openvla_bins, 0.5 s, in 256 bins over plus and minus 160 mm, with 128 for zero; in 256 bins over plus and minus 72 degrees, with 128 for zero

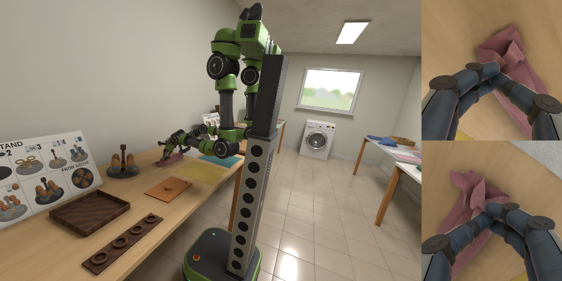R -214 78 1530, -44 81 39, 88 32 34, 0, tips 0 -7 145, 12 2 146, -12 3 148. L -313 120 1335, -44 81 39, -33 -55 77, 0, tips 0 6 145, 12 0 146, -12 -3 147. Base. Camera 1381, 11 -96 -26

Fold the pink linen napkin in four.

146 150 123 133 123 136 0 128 128 128 128 128 128 128 128 128 145 150 124 131 128 139 0 128 128 128 128 128 128 128 128 128 128 128 128
